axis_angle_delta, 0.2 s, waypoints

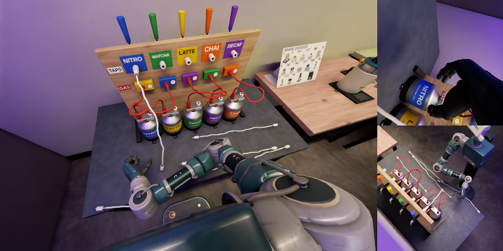R 366 129 153, 80 -39 -47, 40 91 -7, 56, tips 15 11 125, 23 82 125, 7 83 125, -10 40 66, -21 39 59. Base. Head -16 56. Camera 121 -21 721, 54 -16 -83, -28 -96 0

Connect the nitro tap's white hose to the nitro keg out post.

position: -4.4 -1.3 -4.3; rotation: 0.50 -0.81 -0.30 7.6; gripper: 5.6; thumb: 0.0 0.0 0.0; index: 0.0 0.0 0.0; ring: 0.0 0.0 0.0; little: 0.0 0.1 0.0
base: 0.0 0.0 0.0
